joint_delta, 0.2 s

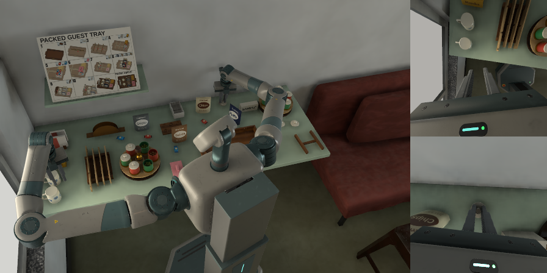R joints 73 52 -78 70 -106 77 -140, 724 -510 25, 17 -7 -98, -38 -92 0, 16. L joints 112 79 -98 108 98 -101 29, 484 521 240, 0 0 -100, 0 -100 0, 30. Torso joints 656. Base. Camera -576 509 1558, 54 -38 -75, -54 -84 4

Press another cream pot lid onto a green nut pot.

R504502500504501506501492 B500500500
